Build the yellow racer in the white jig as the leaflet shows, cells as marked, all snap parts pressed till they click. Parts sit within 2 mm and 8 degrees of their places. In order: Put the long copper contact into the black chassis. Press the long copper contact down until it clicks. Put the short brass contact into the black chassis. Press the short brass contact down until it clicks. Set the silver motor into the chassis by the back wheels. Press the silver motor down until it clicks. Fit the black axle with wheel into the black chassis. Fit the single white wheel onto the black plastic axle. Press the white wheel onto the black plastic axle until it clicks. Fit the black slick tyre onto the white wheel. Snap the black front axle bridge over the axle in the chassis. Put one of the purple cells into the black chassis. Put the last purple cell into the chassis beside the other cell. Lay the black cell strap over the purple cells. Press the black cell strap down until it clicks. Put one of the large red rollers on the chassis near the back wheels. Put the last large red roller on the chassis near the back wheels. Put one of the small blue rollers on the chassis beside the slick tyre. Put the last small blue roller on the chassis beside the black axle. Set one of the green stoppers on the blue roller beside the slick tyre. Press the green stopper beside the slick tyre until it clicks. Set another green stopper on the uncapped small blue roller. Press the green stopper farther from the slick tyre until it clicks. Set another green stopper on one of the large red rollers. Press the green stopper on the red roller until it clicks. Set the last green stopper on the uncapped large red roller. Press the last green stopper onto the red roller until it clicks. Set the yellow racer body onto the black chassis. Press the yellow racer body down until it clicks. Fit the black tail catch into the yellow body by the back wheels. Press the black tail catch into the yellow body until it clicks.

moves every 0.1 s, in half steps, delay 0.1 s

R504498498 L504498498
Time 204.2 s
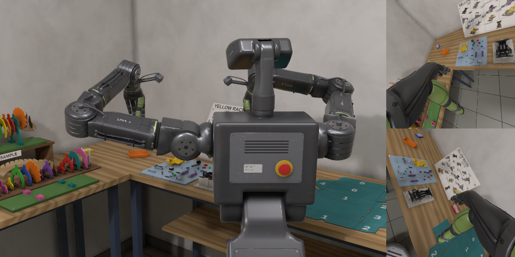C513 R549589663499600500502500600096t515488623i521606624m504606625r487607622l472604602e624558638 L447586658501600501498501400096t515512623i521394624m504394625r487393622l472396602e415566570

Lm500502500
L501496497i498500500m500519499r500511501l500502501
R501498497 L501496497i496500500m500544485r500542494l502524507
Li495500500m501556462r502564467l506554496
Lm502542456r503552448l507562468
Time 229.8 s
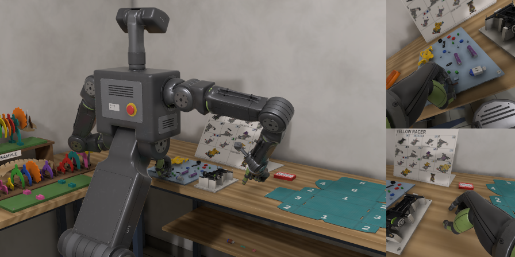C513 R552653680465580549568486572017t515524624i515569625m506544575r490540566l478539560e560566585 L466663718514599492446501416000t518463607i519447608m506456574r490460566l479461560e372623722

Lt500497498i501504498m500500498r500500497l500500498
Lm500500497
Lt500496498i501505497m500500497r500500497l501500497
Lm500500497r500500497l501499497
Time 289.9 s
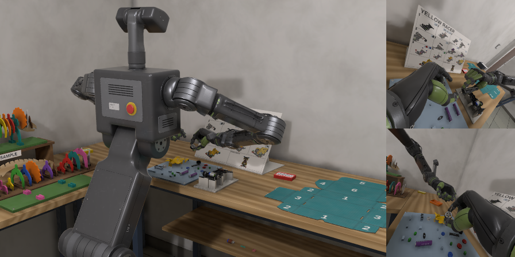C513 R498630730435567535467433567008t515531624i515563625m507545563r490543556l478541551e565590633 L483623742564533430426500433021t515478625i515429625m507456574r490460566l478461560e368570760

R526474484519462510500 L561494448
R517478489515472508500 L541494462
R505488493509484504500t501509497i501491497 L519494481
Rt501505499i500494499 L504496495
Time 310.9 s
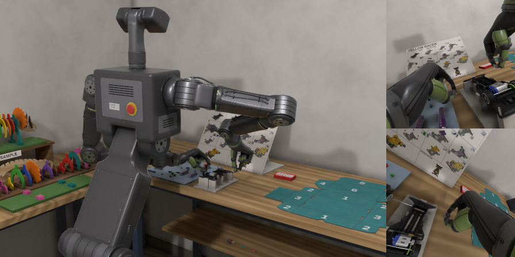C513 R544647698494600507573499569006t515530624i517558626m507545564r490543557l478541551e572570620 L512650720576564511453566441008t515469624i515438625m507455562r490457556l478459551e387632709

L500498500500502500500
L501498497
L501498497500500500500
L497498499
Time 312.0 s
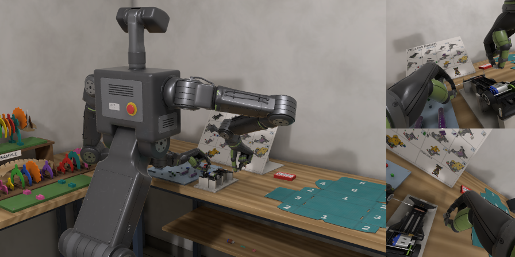C513 R544647698494600507573499569006t515530624i517558626m507545564r490543557l478541551e572570620 L512650720576564510453565441008t515469624i515438625m507455562r490457556l478459551e387632710

L496498500t503483495
hold
L496498502499500498500
L498498501
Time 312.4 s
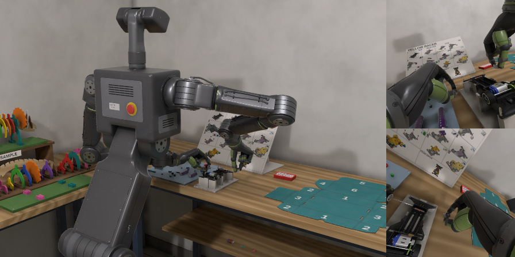C513 R544647698494600507573499569006t516531624i516558625m507545564r490543557l478541551e572570620 L512650720576564510453565441008t516469624i515438625m507455562r490457556l478459551e387632709

L499498498
hold
L501498497
L501498497
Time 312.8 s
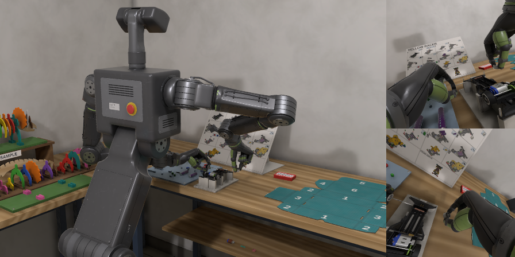C513 R544647698494600507573499569006t516531624i516558625m507545564r490543557l478541551e572570620 L512650720577564510453565440008t516469624i515438625m507455562r490457556l478459551e387632709

L497498499
hold
hold
hold
hold
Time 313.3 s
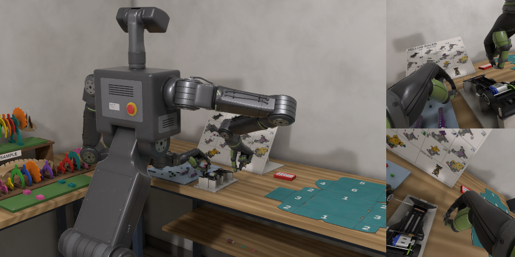C513 R544647698494600507573499569006t516531624i516558625m507545564r490543557l478541551e572570620 L512650720577563510453565440008t516469624i515438625m507455562r490457556l478459551e387632709

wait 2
L496498502
L496498502500502500500
L496496502500504500500
L497496499501504502500
hold
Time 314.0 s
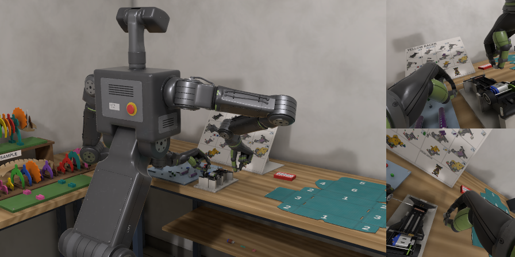C513 R544647698494600507573499569006t516531624i516558625m507545564r490543557l478541551e572570620 L512650720577564508452565441008t516469624i515438625m507455562r490457556l478459551e387632710

L499498498500502500500
L501498497
hold
L497498499
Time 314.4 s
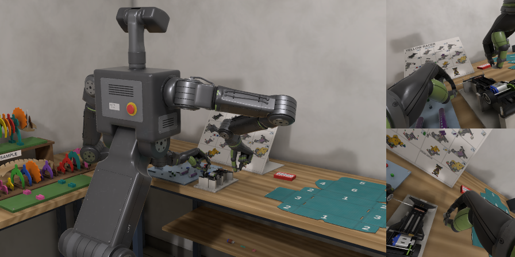C513 R544647698494600507573499569006t516531624i516558625m507545564r490543557l478541551e572570620 L512650720576564507451565442008t516469624i515438625m507455562r490457556l478459551e387632711

hold
Rt500508498
hold
hold
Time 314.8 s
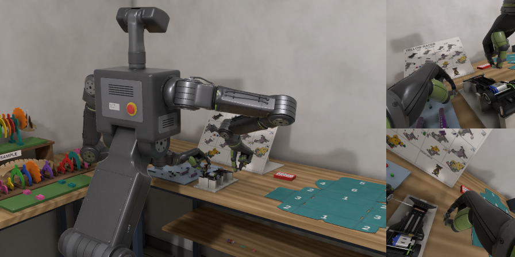C513 R544647698494600507573499569006t516531624i516558625m507545564r490543557l478541551e572570620 L512650720576564507451565442008t516469624i515438625m507455562r490457556l478459551e387632711

hold
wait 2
L496498500
hold
L498498501503498501500
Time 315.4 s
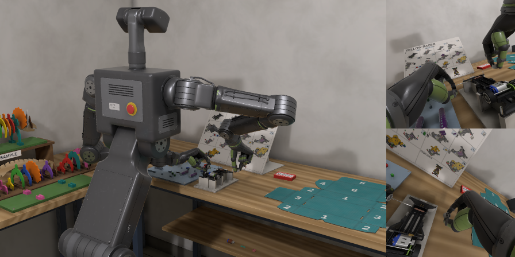C513 R544647698494600507573499569006t516531624i516558625m507545564r490543557l478541551e572570620 L511650720576564507451565442008t516469624i515438625m507455562r490457556l478459551e387632711

hold
L499498498
L499498498
L501498497
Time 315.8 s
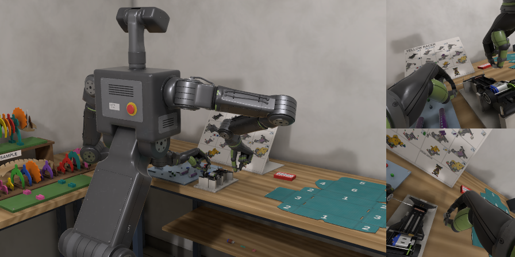C513 R544647698494600507573499569006t516531624i516558625m507545564r490543557l478541551e572570620 L512650720576564509451566442008t516469624i515438625m507455562r490457556l478459551e387632711

hold
L501498497
L503498496
L504498495
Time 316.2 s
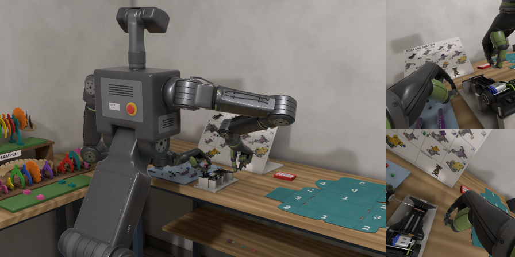C513 R544647698494600507573499569006t516531624i516558625m507545564r490543557l478541551e572570620 L512650719576564509451566442008t516469624i515438625m507455562r490457556l478459551e387632710

L503498494
L505498493
L505498493
L505498493
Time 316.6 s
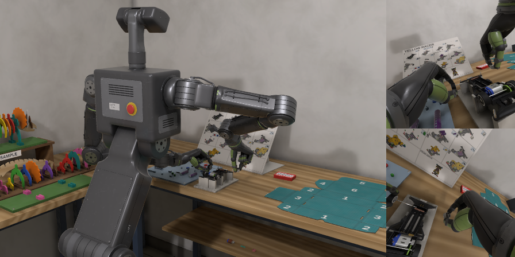C513 R544647698494600507573499569006t516531624i516558625m507545564r490543557l478541551e572570620 L514650718576564509451566442008t516469624i515438625m507455562r490457556l478459551e389632709

L505498493
L506498495
L506498495
L505498493t501482494i503515495
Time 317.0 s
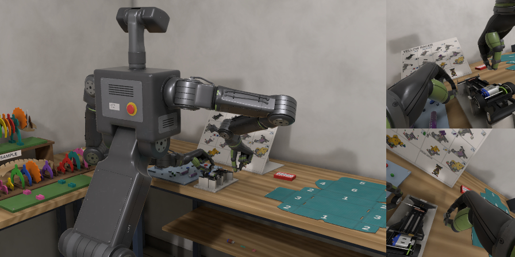C513 R544647698494600507573499569006t516531624i516558625m507545564r490543557l478541551e572570620 L516650717576564509451566442008t516469624i515438625m507455562r490457556l478459551e391633708

L505498493
L505498493
L505498493
L506498495
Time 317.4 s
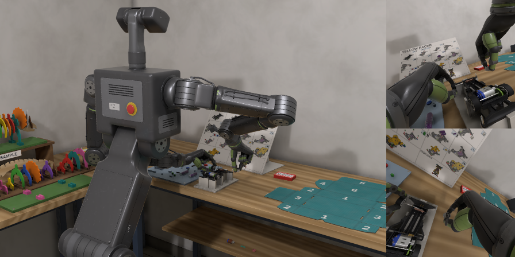C513 R544647698494600507573499569006t516531624i516558625m507545564r490543557l478541551e572570620 L518650715576564509451566442008t516469624i516438625m507455562r490457556l478459551e393634707

L504498495
hold
hold
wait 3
L497500499
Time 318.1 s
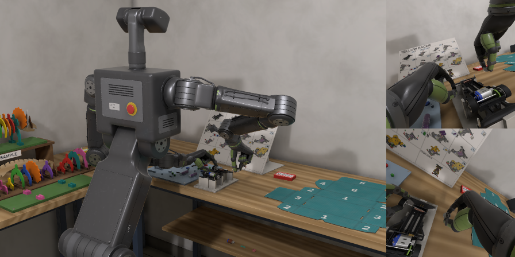C513 R544647698494600507573499569006t516531624i516558625m507545564r490543557l478541551e572570620 L519650714576564509451566442008t515469624i516438625m507455562r490457556l478459551e394634707

hold
L496498497
hold
L497498499t503483495
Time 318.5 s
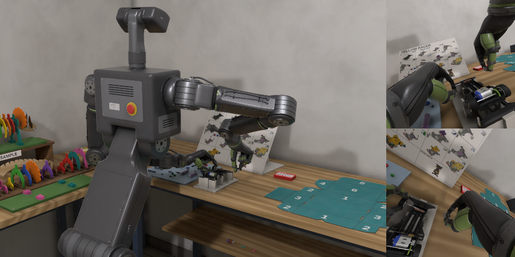C513 R544647698494600507573499569006t516531624i516558625m507545564r490543557l478541551e572570620 L518650714576564509451566442008t515469624i516438625m507455562r490457556l478459551e394634706

hold
hold
hold
hold
hold
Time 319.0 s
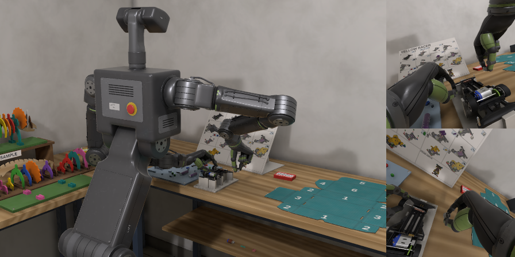C513 R544647698494600507573499569006t516531624i516558625m507545564r490543557l478541551e572570620 L518650714576564509451566442008t516469624i516438625m507455562r490457556l478459551e394634706

hold
L498498501499498498500
L497500499498498496500
L499500498498498496500
L501498497
hold
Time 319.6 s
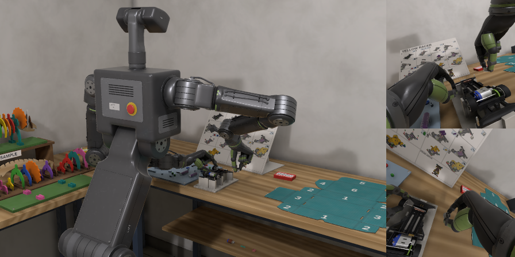C513 R544647698494600507573499569006t516531624i516558625m507545564r490543557l478541551e572570620 L519651714577563509453566441008t516469624i516438625m507455562r490457556l478459551e394634705

L499498498
L501498497
hold
L500498496
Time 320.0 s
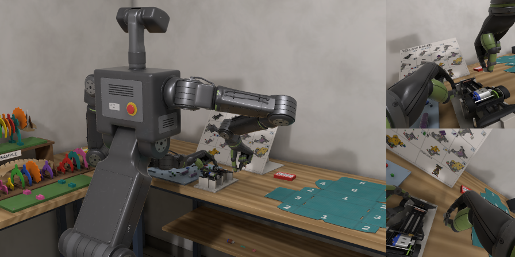C513 R544647698494600507573499569006t516531624i516558625m507545564r490543557l478541551e572570620 L519651714577563509453566441008t516469624i516438625m507455562r490457556l478459551e394634705

L497498499
hold
hold
hold
hold
